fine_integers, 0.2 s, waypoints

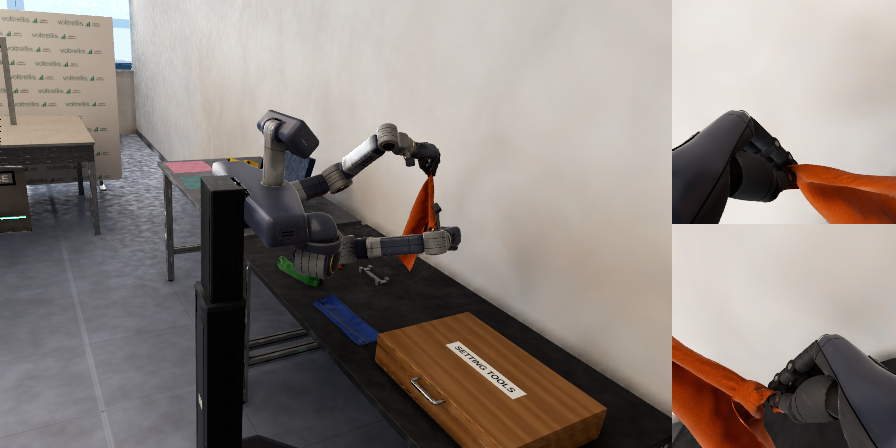R 623 -24 1160, 18 92 -34, 98 -18 4, 0, tips 16 41 125, 25 52 126, 3 49 126, -12 47 122, -27 49 109. L 622 62 1345, 49 28 -82, -86 26 -43, 0, tips 14 -40 125, 21 -50 125, 3 -48 126, -13 -47 122, -28 -49 110. Base. Camera -475 -1376 1799, 43 83 -35, 90 -43 8
62304,-2409,115965,-16059,-13792,-11674,0,1636,4110,12508,2457,5192,12624,331,4886,12575,-1233,4658,12168,-2730,4905,10931,62222,6209,134523,-16132,19619,-1325,0,1369,-4023,12457,2143,-4977,12549,322,-4824,12583,-1297,-4657,12196,-2784,-4875,10956,0,0,0

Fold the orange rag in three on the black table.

61754,-1646,115971,-15617,-13061,-11826,0,1695,6313,11554,2000,3731,12017,453,4300,12218,-1233,4651,12168,-2798,4838,10922,61719,5679,135092,-15924,19399,-1055,0,1736,-6129,11588,1971,-3788,12080,459,-4153,12247,-1297,-4651,12196,-2775,-4872,10956,-9,-5,0
